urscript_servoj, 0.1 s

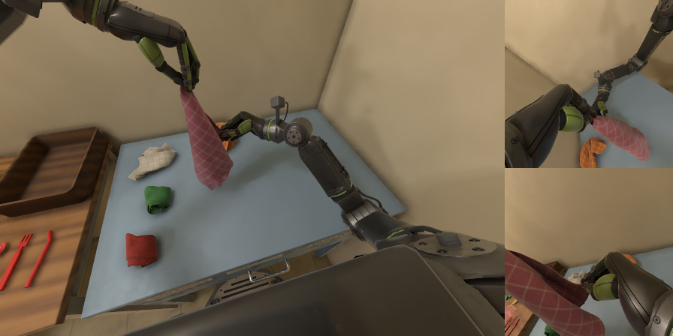R joints 27 26 -20 112 60 -52 58, 514 -41 1019, 2 93 -36, 100 -1 3, 0, tips 16 44 123, 23 51 126, 3 47 125, -12 47 122, -28 49 109. L joints 104 31 -74 82 127 -73 -33, 471 18 1196, 0 -21 -98, -1 98 -21, 0, tips 9 -46 123, 21 -47 125, 4 -53 127, -12 -47 122, -28 -48 109. Torso joints 412. Base. Head -15 52. Camera 96 -20 1373, 59 -16 -79, -26 -97 0
servoj([0.4666, 0.4589, -0.3555, 1.9479, 1.0545, -0.9058, 1.0058]) # right
rq_move(255) # right
set_thumb([0.016, 0.044, 0.123]) # right
set_index([0.023, 0.051, 0.126]) # right
set_middle([0.003, 0.047, 0.125]) # right
set_ring([-0.012, 0.047, 0.122]) # right
set_little([-0.028, 0.049, 0.109]) # right
servoj([1.8184, 0.5419, -1.3000, 1.4294, 2.2118, -1.2684, -0.5793]) # left
rq_move(255) # left
set_thumb([0.009, -0.046, 0.123]) # left
set_index([0.021, -0.047, 0.125]) # left
set_middle([0.004, -0.053, 0.127]) # left
set_ring([-0.012, -0.047, 0.122]) # left
set_little([-0.028, -0.048, 0.109]) # left
set_torso([0.412])
set_base([0.000, 0.000, 0.0000])
set_head([-0.2632, 0.9090])

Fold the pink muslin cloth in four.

servoj([0.5068, 0.5228, -0.3558, 2.0054, 1.0160, -0.9972, 1.0400]) # right
set_thumb([0.021, 0.083, 0.098]) # right
set_index([0.018, 0.024, 0.112]) # right
set_middle([0.006, 0.035, 0.119]) # right
set_ring([-0.012, 0.048, 0.122]) # right
servoj([1.7904, 0.5303, -1.2766, 1.3929, 2.2443, -1.3339, -0.6745]) # left
rq_move(254) # left
set_thumb([0.021, -0.084, 0.098]) # left
set_index([0.018, -0.024, 0.111]) # left
set_middle([0.005, -0.035, 0.117]) # left
set_ring([-0.013, -0.047, 0.122]) # left
set_base([0.000, 0.000, -0.0003])
set_head([-0.2646, 0.9090])
